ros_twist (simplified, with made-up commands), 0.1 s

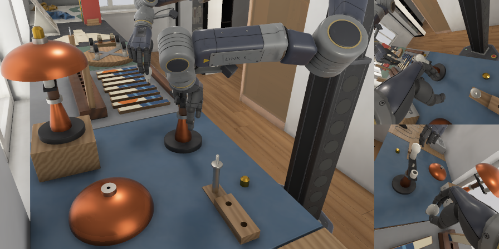R 560 -120 992, 1 -1 -100, 33 94 0, 27, tips 16 25 124, 23 68 126, 7 66 125, -10 43 56, -22 42 51. L 480 239 978, 0 1 -100, 40 91 1, 47, tips 15 -16 125, 23 -78 125, 6 -78 125, -10 -40 66, -21 -39 60. Base. Camera 643 876 1348, -20 -84 -51, -97 22 0

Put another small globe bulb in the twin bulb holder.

right_twist: {linear: {x: -0.043, y: 0.069, z: 0.044}, angular: {x: -0.01, y: 0.00, z: 0.73}}
right_gripper: {position: 0.012}
right_thumb: {thumb_x: 0.000, thumb_y: 0.000, thumb_z: 0.000}
right_index: {index_x: 0.000, index_y: 0.000, index_z: 0.000}
right_middle: {middle_x: 0.000, middle_y: 0.000, middle_z: 0.000}
right_ring: {ring_x: 0.000, ring_y: 0.000, ring_z: 0.000}
right_little: {little_x: 0.000, little_y: 0.000, little_z: 0.000}
left_twist: {linear: {x: -0.078, y: 0.116, z: -0.022}, angular: {x: -0.04, y: 0.00, z: 0.64}}
left_gripper: {position: 0.048}
left_thumb: {thumb_x: 0.000, thumb_y: 0.000, thumb_z: 0.000}
left_index: {index_x: 0.000, index_y: 0.000, index_z: 0.000}
left_middle: {middle_x: 0.000, middle_y: 0.000, middle_z: 0.000}
left_ring: {ring_x: 0.000, ring_y: 0.000, ring_z: 0.000}
left_little: {little_x: 0.000, little_y: 0.000, little_z: 0.000}
cmd_vel: {linear: {x: 0.000, y: 0.000}, angular: {z: 0.00}}
